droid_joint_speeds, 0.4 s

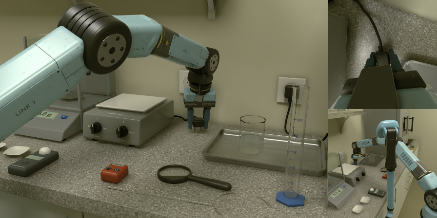R joints -57 55 27 57 -15 63 -40, 449 836 30, -10 19 -98, 89 45 0, 40. Camera 805 -259 408, -38 88 -27, 92 40 -1

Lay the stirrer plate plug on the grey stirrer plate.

[-0.02, -0.05, 0.01, -0.05, 0.01, 0.09, 0.01, 0.66]
